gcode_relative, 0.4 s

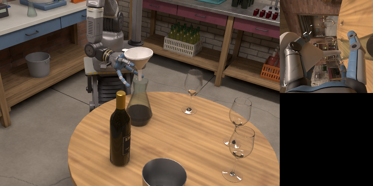R 408 55 249, 71 69 -13, -56 43 -71, 119, tips 0 -60 123, 72 0 123, 0 72 123, -60 0 123. Camera 1496 -189 821, -83 20 -52, 21 98 5

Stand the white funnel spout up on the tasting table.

G91 G1 X-9.6 Y-11.5 Z10.3 A1.2 B-0.6 C-0.5 S119.1
